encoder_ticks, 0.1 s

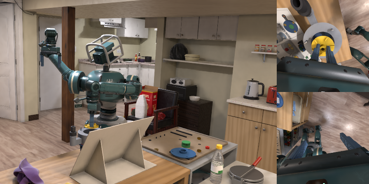R joints -1 135 41 97 -36 112 -144, 297 -292 467, 0 0 -100, 0 -100 0, 110. L joints 98 14 -88 51 -87 97 -33, 602 117 196, 1 -1 -100, -94 -34 -1, 21. Torso joints 406. Base. Camera 1984 637 652, -97 -19 -18, -20 98 5
2039,3579,2515,3147,1637,3322,404,110,3160,2205,1047,2628,1062,3153,1675,21,406,0,0,2048

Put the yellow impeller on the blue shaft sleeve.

2039,3579,2515,3147,1637,3322,404,110,3149,2210,1044,2638,1059,3142,1680,15,406,0,0,2048
